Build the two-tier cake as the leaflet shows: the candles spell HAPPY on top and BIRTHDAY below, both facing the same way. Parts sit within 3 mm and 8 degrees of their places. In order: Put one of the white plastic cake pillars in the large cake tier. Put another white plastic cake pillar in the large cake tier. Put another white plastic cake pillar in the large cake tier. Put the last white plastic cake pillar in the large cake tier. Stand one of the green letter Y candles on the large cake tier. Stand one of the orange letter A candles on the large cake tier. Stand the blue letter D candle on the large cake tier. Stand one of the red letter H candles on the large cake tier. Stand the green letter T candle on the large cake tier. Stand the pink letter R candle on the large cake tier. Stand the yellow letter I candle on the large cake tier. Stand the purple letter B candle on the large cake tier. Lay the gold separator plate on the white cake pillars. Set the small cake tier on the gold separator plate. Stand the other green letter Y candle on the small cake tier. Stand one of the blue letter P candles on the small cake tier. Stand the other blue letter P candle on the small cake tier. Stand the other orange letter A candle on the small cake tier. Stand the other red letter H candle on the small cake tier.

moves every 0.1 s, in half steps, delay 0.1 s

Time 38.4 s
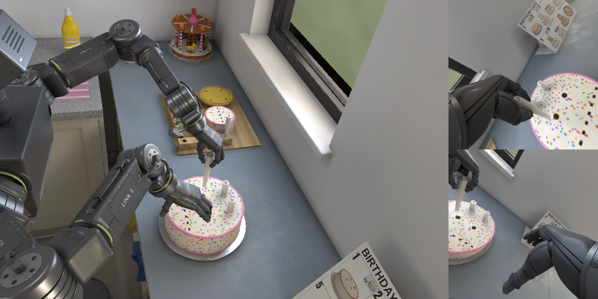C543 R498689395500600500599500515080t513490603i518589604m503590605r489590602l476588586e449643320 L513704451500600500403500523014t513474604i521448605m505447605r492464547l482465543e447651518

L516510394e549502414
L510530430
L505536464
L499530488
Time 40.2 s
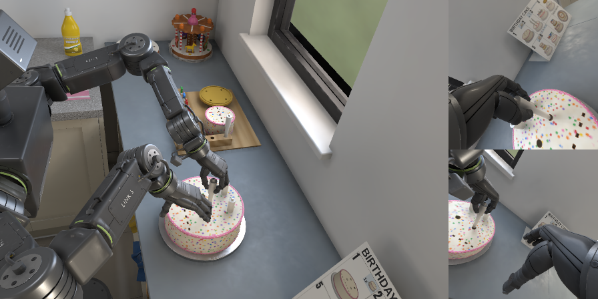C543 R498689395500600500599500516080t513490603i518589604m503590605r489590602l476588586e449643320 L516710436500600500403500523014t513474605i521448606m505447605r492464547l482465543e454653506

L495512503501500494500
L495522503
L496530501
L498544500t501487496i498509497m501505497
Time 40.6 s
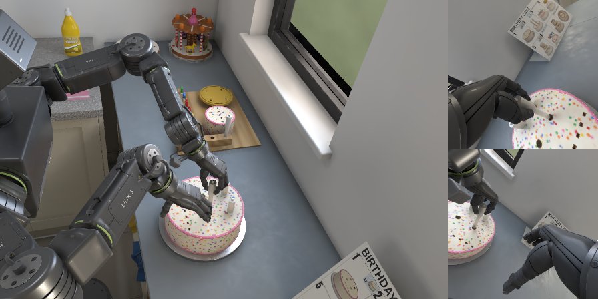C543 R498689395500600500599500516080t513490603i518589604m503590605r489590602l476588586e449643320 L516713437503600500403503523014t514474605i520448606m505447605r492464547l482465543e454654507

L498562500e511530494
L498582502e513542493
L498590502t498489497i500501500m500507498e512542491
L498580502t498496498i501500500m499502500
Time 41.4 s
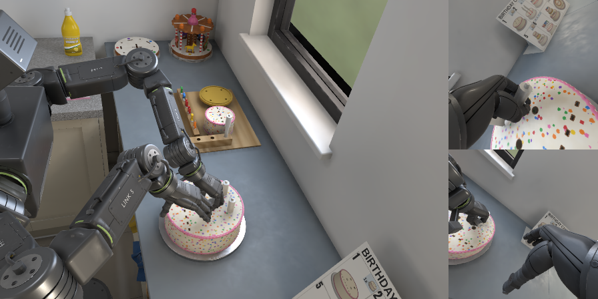C543 R498689395500600500599500516080t513490603i518589604m503590605r489590602l476588586e449643320 L516733436503600500403503523001t513465602i519453604m505450603r492465547l482465544e457665505

L498504502t499516502i500487501
Lt500510501r500500502
Lr500500502
Li500499500l500500501
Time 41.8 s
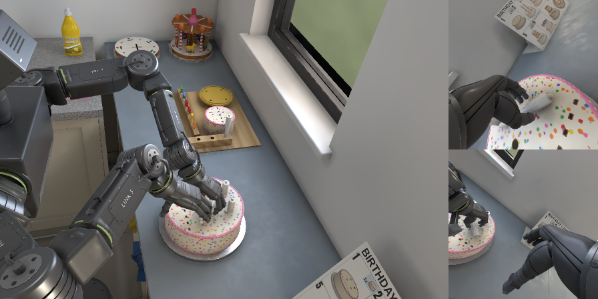C543 R498689395500600500599500516080t513490603i518589604m503590605r489590602l476588586e449643320 L516734436503600500403503523030t512482604i520439605m505439605r492466552l482467549e457665505

Lr500500502l500500501
hold
Lr500500502
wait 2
L496498499506500499500
L495498495514502497500
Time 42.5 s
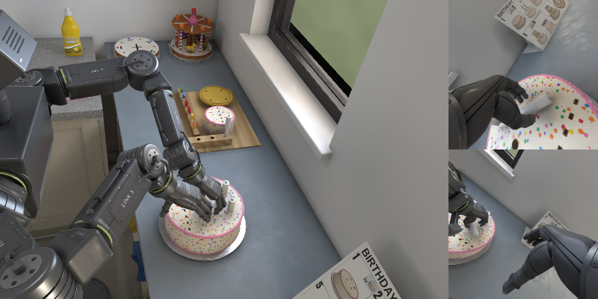C543 R498689395500600500599500516080t513490603i518589604m503590605r489590602l476588586e449643320 L516734437503600501403503523032t513483604i520439605m505439605r492466555l482467550e457665505

L492500490525506493500
L491500486533508491500
L488502482540512487500
L489500480544512486500
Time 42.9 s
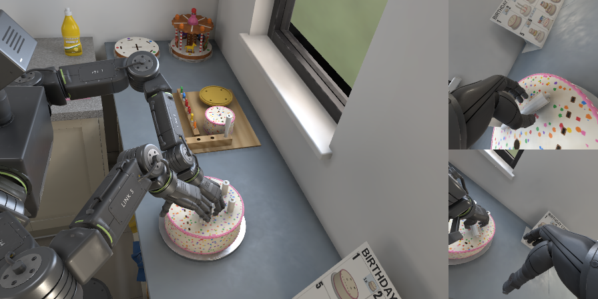C543 R498689395500600500599500516080t513490603i518589604m503590605r489590602l476588586e449643320 L515734435507599514404503527032t513483604i520439605m505439605r492466556l482467550e459663498

L488502480546512486500e515480425
L488502480546512488500e512484424
L488502482545512488500e508482425
L488502484541512489500e506492433
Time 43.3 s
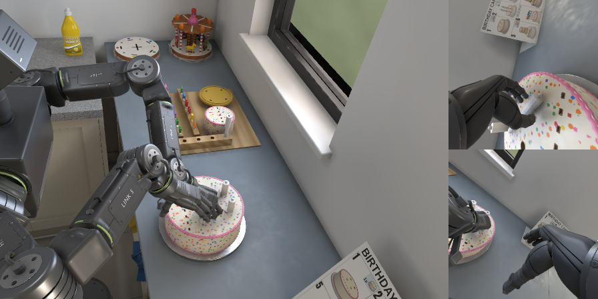C543 R498689395500600500599500515080t513490603i518589604m503590605r489590602l476588586e449643320 L514735432516591538406502534032t513483604i520439605m505439605r492466556l482467550e461660486

L491508488533508491500e505504448
L492512493523506493500e505518468
L495510497
hold
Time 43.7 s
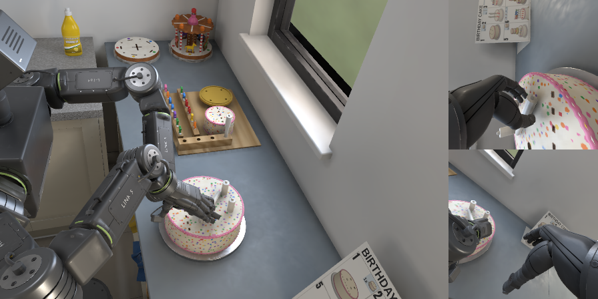C543 R498689395500600500599500515080t513490603i518589604m503590605r489590602l476588586e449643320 L513736431522582553408500539032t513483604i520439605m505439605r492466556l482467550e462661480

hold
Lt500497500i500502500m500502500
Lt500495500i500505500m500505500
hold
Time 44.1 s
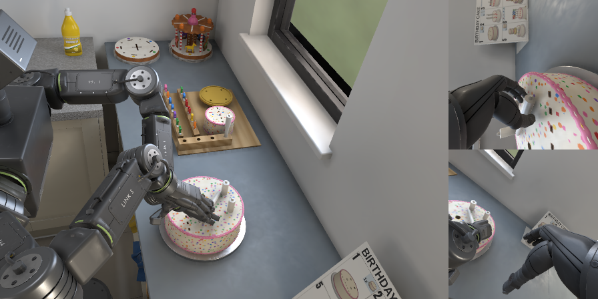C543 R498689395500600500599500516080t513490603i518589604m503590605r489590602l476588586e449643320 L513736431523581554408500539028t513481604i519440605m505440605r492466556l482467550e462661480

Lt500496500i500505500m500505500
L497500503t500496500i500505500m500505500
Lt500496500i500505500m500505500
Lt500496500i500505500m500505500
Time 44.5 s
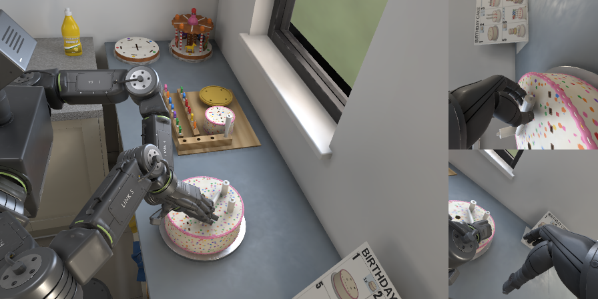C543 R498689395500600500599500516080t513490603i518589604m503590605r489590602l476588586e449643320 L513736431523581554408500539018t513477605i519446606m505446605r492466556l482467550e462662480

Lt500499500i500501500m501500500
Lt500494498i500502499m500502499r500500499l500500499
Lt501489497i500504498m500503498r500500497l500500498
Lm500504498l501500498
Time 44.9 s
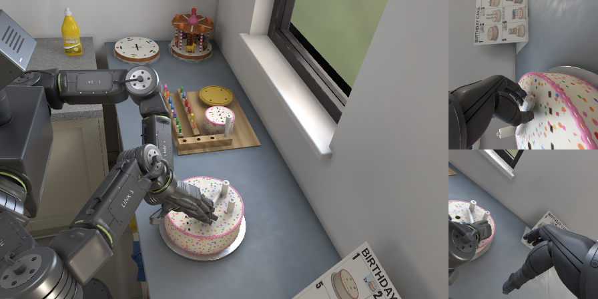C543 R498689395500600500599500516080t513490603i518589604m503590605r489590602l476588586e449643320 L513736431523581554408500539017t513476604i520447605m505447605r492466555l482467549e462662480

Lt501493498l501500498
Lr500500498l501500498
Lr500500498
Li499503499r500500498l500500498
hold
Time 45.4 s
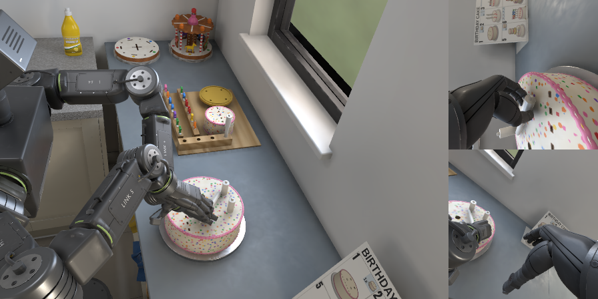C543 R498689395500600500599500516080t513490603i518589604m503590605r489590602l476588586e449643320 L513736431523581554408500539016t513476604i520447605m506447605r492466551l483467546e462662480

Lr500500498l500500498
hold
hold
Lr499499499l500499499
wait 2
L498484498e501504504
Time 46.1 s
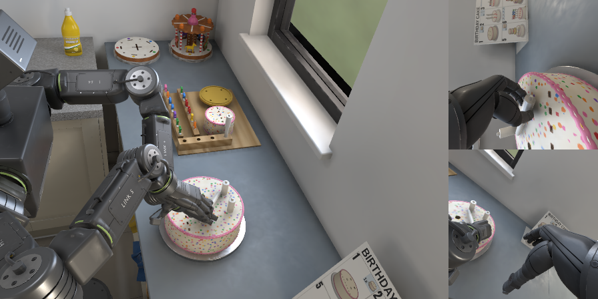C543 R498689395500600500599500516080t513490603i518589604m503590605r489590602l476588586e449643320 L513736431523581554408500539016t513476604i520447605m506447605r491466549l482466544e462662480

L495468497r500499499l500499499e498494511
L495440497496500501500
L496422499488498503500
L499424504477494505500e490478549
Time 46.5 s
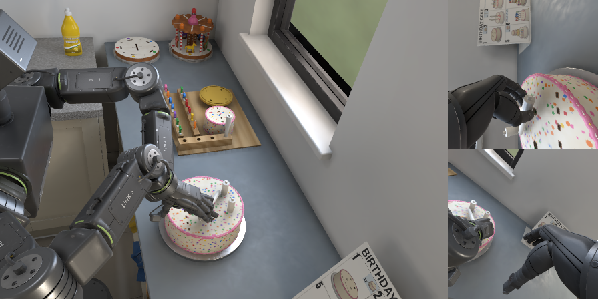C543 R498689395500600500599500516080t513490603i518589604m503590605r489590602l476588586e449643320 L513729430522582552408500539016t513476604i520447605m506447605r491465548l482465543e462659482

L500438510467492507500
L501454514459490509500
L503462516455490508500
L503466514453490508500
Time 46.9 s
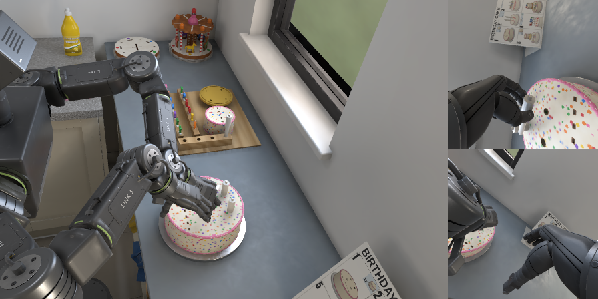C543 R498689395500600500599500516080t513490603i518589604m503590605r489590602l476588586e449643320 L513720431516592535406504534016t513476604i520447605m506447605r491465548l482465543e460658493

L503468514455490508500
L503470516455490510500
L501472516455490510500
L501472516453490510500e480518560
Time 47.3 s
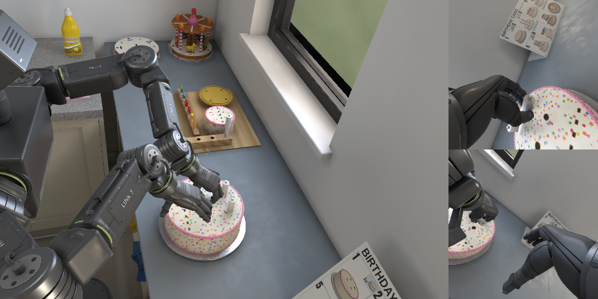C543 R498689395500600500599500516080t513490603i518589604m503590605r489590602l476588586e449643320 L513716432510599510404507527016t513476604i520447605m506447605r491465548l482465543e457660503

L501472516453490508500e479516556
L503474516453490508500
L503476516455490510500
L503476516455492510500
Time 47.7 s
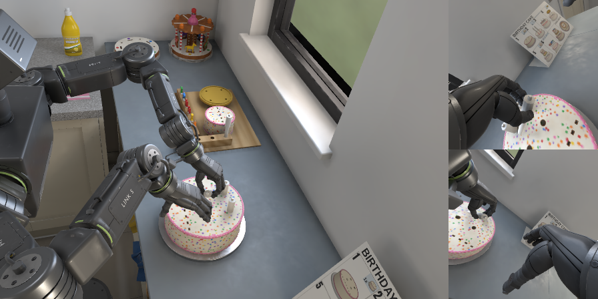C543 R498689395500600500599500516080t513490603i518589604m503590605r489590602l476588586e449643320 L514711434505599484402508519016t513476604i520447605m506447605r491465548l482465543e454663513

L501480516455492510500
L501482516453490508500
L501484516453490508500
L501488516453490510500
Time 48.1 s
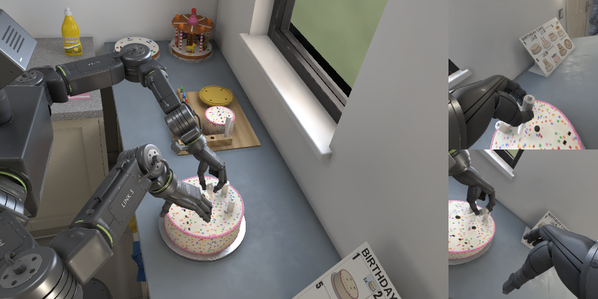C543 R498689395500600500599500516080t513490603i518589604m503590605r489590602l476588586e449643320 L515708435501591459401506512016t513476604i520447605m506447605r491465548l482465543e450669520

L501490514455490510500
L501492514455490510500
L501492514455490510500e476534530
L501494514455490510500e480532523
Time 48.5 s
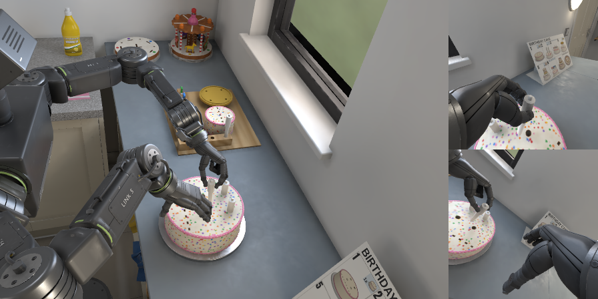C543 R498689395500600500599500516080t513490603i518589604m503590605r489590602l476588586e449643320 L515707437499578437400503506016t513476604i520447605m506447605r491465548l482465543e446675526

L503496512459490507500
L500506510466492505500
L499514506476496503500
L499512504486498503500
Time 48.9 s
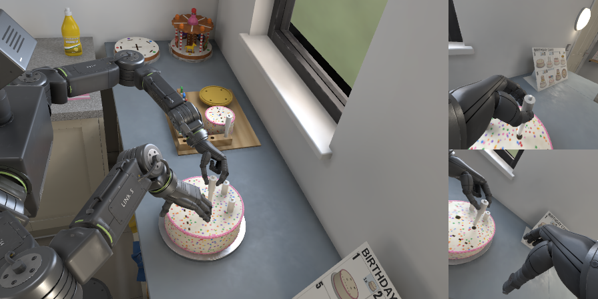C543 R498689395500600500599500516080t513490603i518589604m503590605r489590602l476588586e449643320 L516707438499564423400500501016t513476604i520447605m506447605r491465548l482465543e443680529

L498508502
hold
hold
hold
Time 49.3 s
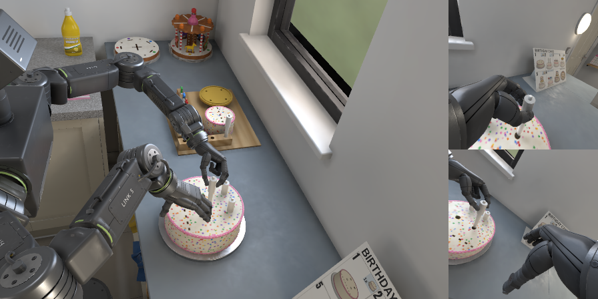C543 R498689395500600500599500516080t513490603i518589604m503590605r489590602l476588586e449643320 L516708438499561421400499501016t513476604i520447605m506447605r491465548l482465543e442681529

hold
hold
L496498499
L497498497
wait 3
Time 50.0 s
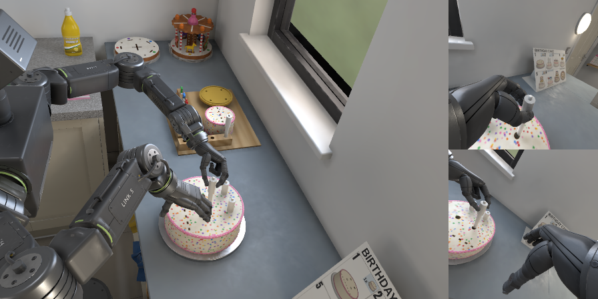C543 R498689395500600500599500516080t513490603i518589604m503590605r489590602l476588586e449643320 L516708438499561421400499501016t513476604i520447605m506447605r491465548l482465543e443681529

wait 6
L496504501503500497500
L496510501505500497500
L496518501
L496522499
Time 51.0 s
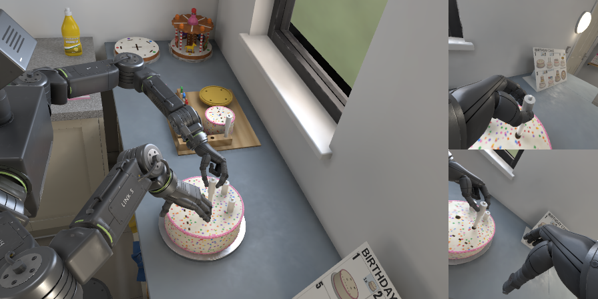C543 R498689395500600500599500516080t513490603i518589604m503590605r489590602l476588586e449643320 L516709438499563422400500501016t513476604i520447605m506447605r491465548l482465543e443682529

L496524499502500500500
L498522500
L498516500
hold
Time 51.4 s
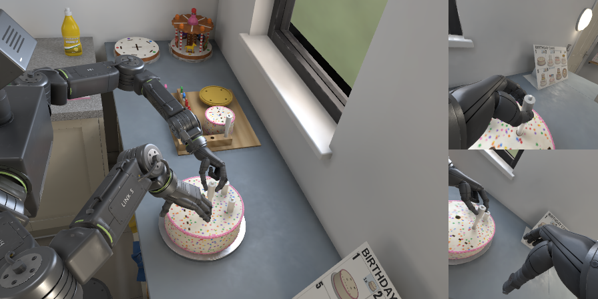C543 R498689395500600500599500516080t513490603i518589604m503590605r489590602l476588586e449643320 L516713438500564423400500501016t513476604i520447605m506447605r491465548l482465543e443683528

hold
hold
hold
L496516501
L496536501
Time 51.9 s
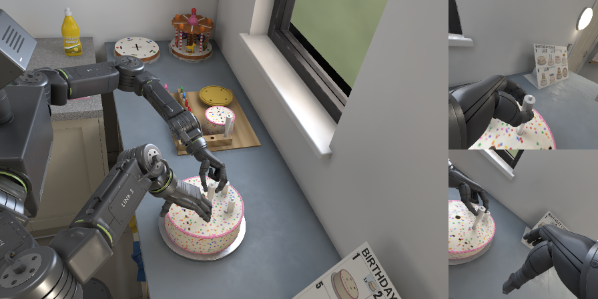C543 R498689395500600500599500516080t513490603i518589604m503590605r489590602l476588586e449643320 L516714438500564423400500501016t513476604i520447605m506447605r491465548l482465543e443684528

L498560500
L498578498e502534489
L498580498e503534487
L496572499e500532490
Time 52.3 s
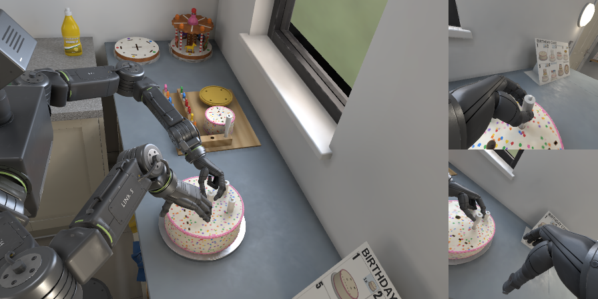C543 R498689395500600500599500516080t513490603i518589604m503590605r489590602l476588586e449643320 L516725438499564423400500501016t513476604i520447605m506447605r491465548l482465543e442689527

L496550501e500524492
L496530501t501494499i500502500m499502499e501516494
Lt500498500i500501500m500501500e501508496
Lt500501500i500499500m500499500
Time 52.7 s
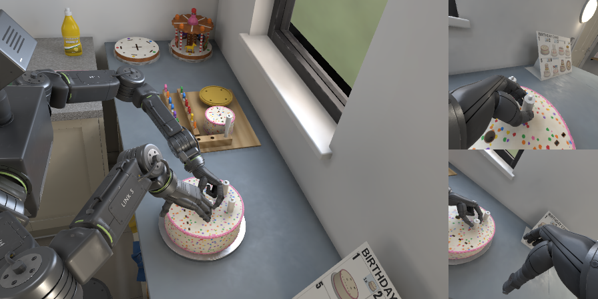C543 R498689395500600500599500516080t513490603i518589604m503590605r489590602l476588586e449643320 L516732437499564423400500501017t513476604i520446605m505447605r491465548l482465543e442693526

L498500500t500502500
Lt500502500i500498500m500498500
Lt500502500i500497500m500497500
Lt500505500i500494500m500493500r500500501l500500501
Lt500504500r500500503l500501503
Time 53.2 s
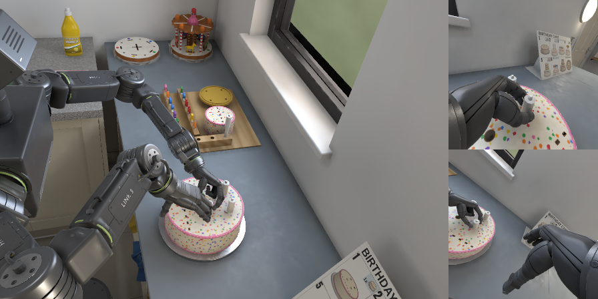C543 R498689395500600500599500516080t513490603i518589604m503590605r489590602l476588586e449643320 L516732438500564423400500501022t513479604i520444605m505444605r491465548l482465543e442693526

Li500496500r500501503
Lm500498500r500502504l500501505
Lt500501500r500502503
Lr500501503l501501503
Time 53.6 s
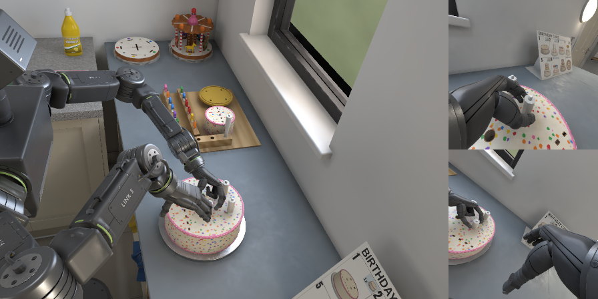C543 R498689395500600500599500516080t513490603i518589604m503590605r489590602l476588586e449643320 L516732438500564423400500501031t513482604i520439605m505439605r492466552l482467547e442693526

Ll501501502
hold
Lr500500501
Lr500499501
hold
Lr500499501
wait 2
L498482500
L497462505502500502500
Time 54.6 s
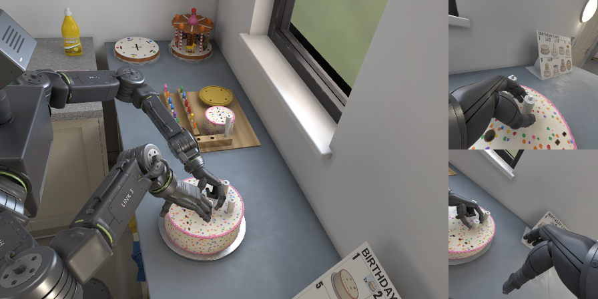C543 R498689395500600500599500516080t513490603i518589604m503590605r489590602l476588586e449643320 L516732438500564423400500501031t513483604i520439605m505439605r492466555l482468550e442693526

L500434518505498503500
L502418536509496502500
L507422568515490505500
L510438596522486506500
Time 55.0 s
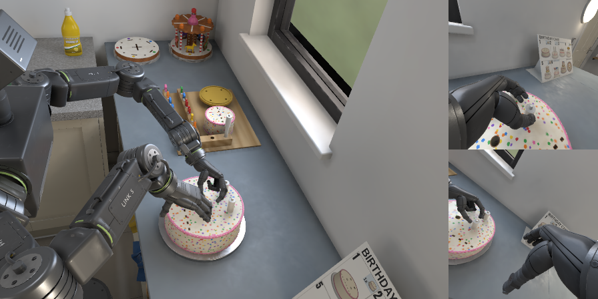C543 R498689395500600500599500516080t513490603i518589604m503590605r489590602l476588586e449643320 L517722441500566425400499499031t513483604i520439605m505439605r492466555l482468550e441685530

L513462616528484508500
L515480626530482508500
L516492630531482510500e469462529
L516496632531482510500
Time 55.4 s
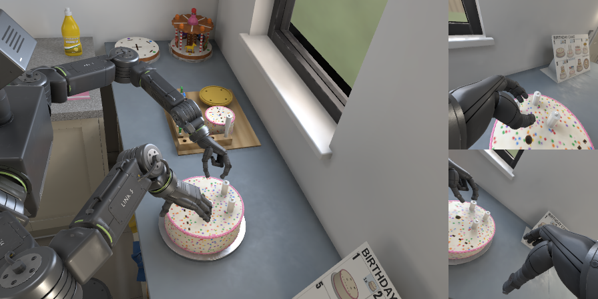C543 R498689395500600500599500516080t513490603i518589604m503590605r489590602l476588586e449643320 L519716460504577436401496489031t513483604i520439605m505439605r492466555l482468550e436678536

L518498631533482509500
L518500631533480509500
L518498629532480507500
L518498629532480507500
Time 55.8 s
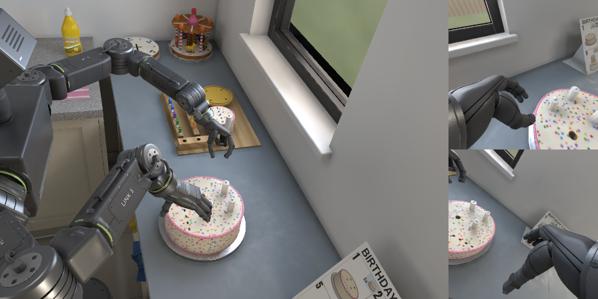C543 R498689395500600500599500516080t513490603i518589604m503590605r489590602l476588586e449643320 L523717483505587451403493478031t513483604i520439605m505439605r492466555l482468550e432674539

L518498631532480507500e495480503
L518500629533480509500e496480501
L518498629533480509500e502484498
L518498629533480509500e509486492
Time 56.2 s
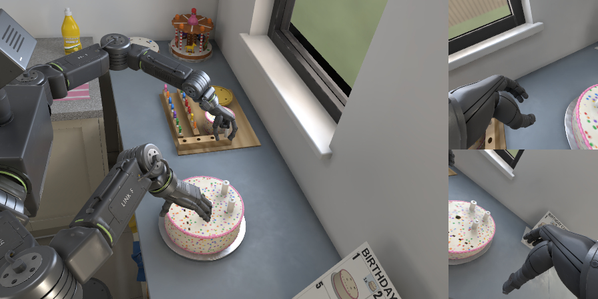C543 R498689396500600500599500516080t513490603i518589604m503590605r489590602l476588586e449643320 L526717505505595468406494466031t513483604i520439605m505439605r492466555l482468550e431671540

L518500631533482509500e512488489
L518500629532482507500
L519498627532482507500
L518500619530482508500
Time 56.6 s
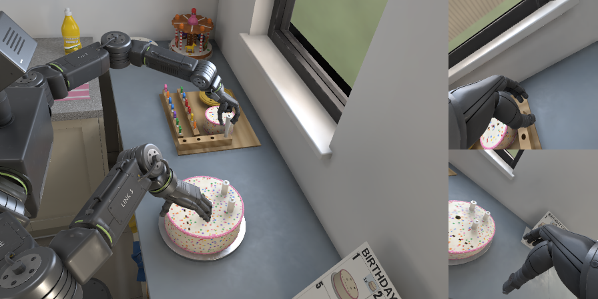C543 R498689396500600500599500516080t513490603i518589604m503590605r489590602l476588586e449644320 L529717527503599485411496455031t513483604i520439605m505439605r492466555l482468550e433669538

L512510594524484505500
L508518566517490504500
L504520536511494502500
L501514516
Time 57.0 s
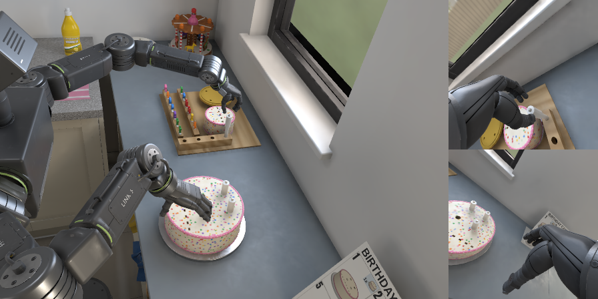C543 R498689396500600500599500516080t513490603i518589604m503590605r489590602l476588586e449644320 L532719542500600498415499448031t513483604i520439605m505439605r492466555l482468550e436670536

L499508504
hold
hold
hold
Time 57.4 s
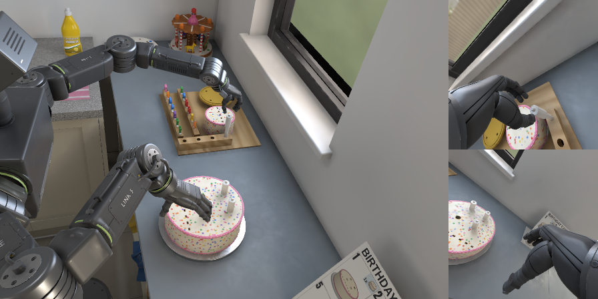C543 R498689396500600500599500516080t513490603i518589604m503590605r489590602l476588586e449644320 L532721544500600500415500447031t513483604i520439605m505439605r492466555l482468550e436671536

L500510498t500498500i500502500m500502500
L500524498502500500500t500496500
L500544498t500498500
L500558498t500497500i500501500m500501500e509518492
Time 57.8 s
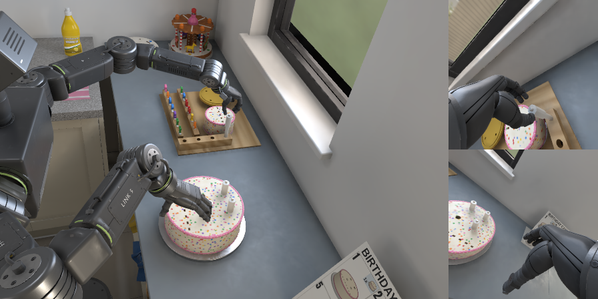C543 R498689395500600500599500516080t513490603i518589604m503590605r489590602l476588586e449644320 L532724544500600500415500447027t513480604i520441605m505440605r492466555l482468550e436672535

L498560498t500501500e512522491
L498550498t500498500i500502500m500502500
L497536497t499496500i500504500m500504500
L498520498i500504500m500504500
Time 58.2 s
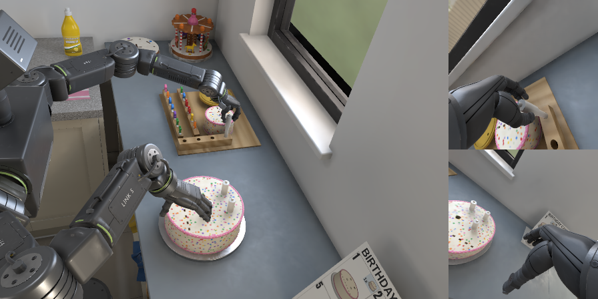C543 R498689396500600500599500516080t513490603i518589604m503590605r489590602l476588586e449643320 L532733544500600500415500447024t513479604i520442605m505442605r492466555l482468550e437675534

Lt500496500i500504500m500504500
Lt500496500i500504500m500504500
Lt500498500i500504500m500505500
Lt500501500i500505500m500499500
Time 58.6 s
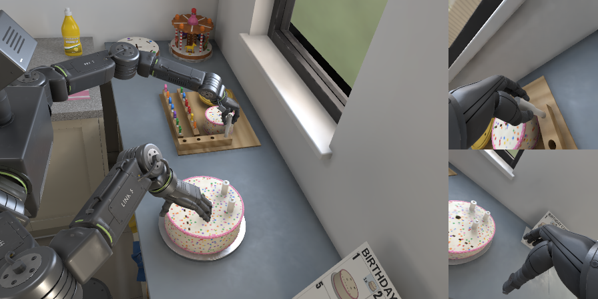C543 R498689395500600500599500516080t513490603i518589604m503590605r489590602l476588586e449643320 L532735544500600500415500447017t513476605i520447605m505446605r492466555l482468550e438676534

Li500505500m500499500
Lt500498500i500501500m500501500
Lt501491498i500501499m500504499r500500499
Lt501490498m500505499r500500497l500500498
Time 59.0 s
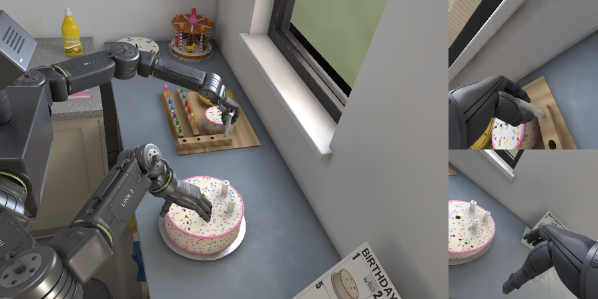C543 R498689396500600500599500516080t513490603i518589604m503590605r489590602l476588586e449643320 L532735544500600500415500447016t512476605i520449606m506446606r492466555l482468550e438676534

Lt501492498i499502499
Lt501492498i499503499
Li499504499m499506498r500500498l501500498
Lt500492498r500500498
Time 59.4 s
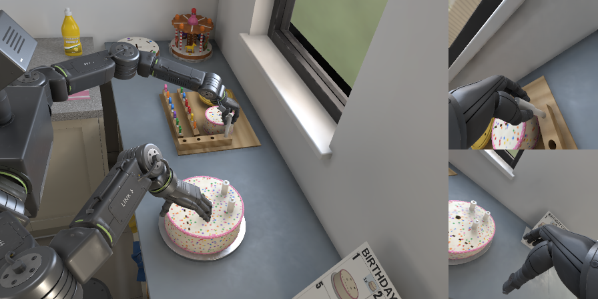C543 R498689396500600500599500516080t513490603i518589604m503590605r489590602l476588586e449643320 L532735544500600500415500447015t513475604i520449605m506446606r492466552l482468548e438676534

Lt500491498r500500498l501499498
Lr500500498l500500498
L498490498t500490497r500500498
L498474498r500500498l500500498
L498456498r500499498
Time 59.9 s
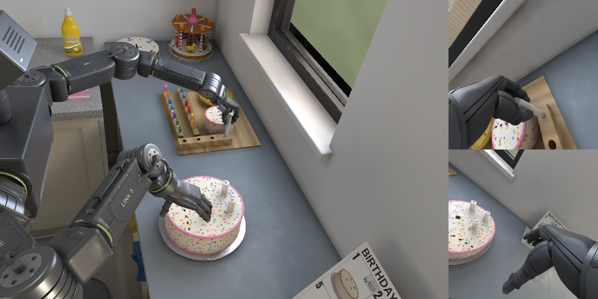C543 R498689396500600500599500516080t513490603i518589604m503590605r489590602l476588586e449643320 L532734544500600500415500447014t513475605i520449605m505447606r492466550l482467545e437676534

L496440499m500506497
L494426489500502500500i499504498l500499499
L493412475500504500500t500490497r499499499
L487414450500508500500e491456504
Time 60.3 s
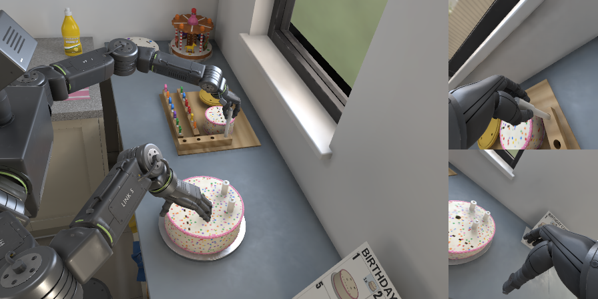C543 R498689396500600500599500516080t513490603i518589604m503590605r489590602l476588586e449643320 L532724543500600500415500448014t513475604i520449605m505447605r492465548l482467544e436671536

L478430419500512500500t500489497l500499499e489462506
L472450391500514500500t500488497i500505499m500507498r500499499e493468504
L469466376500516500500
L468474370500518500500
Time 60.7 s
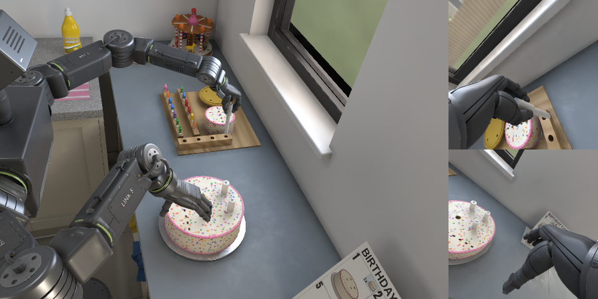C543 R498689396500600500599500516080t513490603i518589604m503590605r489590602l476588586e449643320 L529713530501600501412501453014t513474604i520449605m505446605r491464547l482465543e434665537

L467480366498518500500m500507497
L467480366498518502500
L467482366498520502500e522484479
L467482364500520502500e527482474
